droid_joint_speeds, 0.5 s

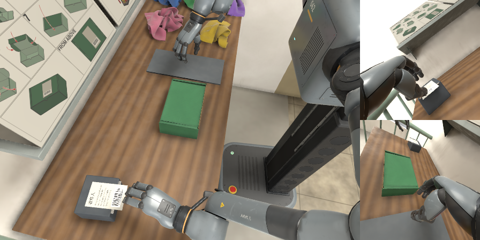R joints 111 84 -147 130 60 -7 33, 459 -203 146, -9 3 -100, 68 73 -4, 49, tips 17 14 124, 27 79 124, 6 80 124, -16 80 121. L joints 40 95 -90 111 97 45 -13, 549 398 138, 69 -22 -69, -66 20 -72, 29, tips 17 -24 124, 26 -69 124, 6 -70 125, -15 -70 121. Torso joints 697. Base. Camera 424 581 808, 5 -56 -83, -99 -11 2

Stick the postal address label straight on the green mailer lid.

[0.00, 0.01, 0.00, 0.00, 0.00, 0.00, 0.00, 0.49, 0.000, 0.000, 0.000, 0.000, 0.000, 0.000, 0.000, 0.000, 0.000, 0.000, 0.000, 0.000, -0.18, -0.68, 0.05, -0.69, -0.11, 0.54, 0.03, 0.70, 0.000, 0.000, 0.000, 0.000, 0.000, 0.000, 0.000, 0.000, 0.000, 0.000, 0.000, 0.000, 0.000, 0.000, 0.000, 0.000]
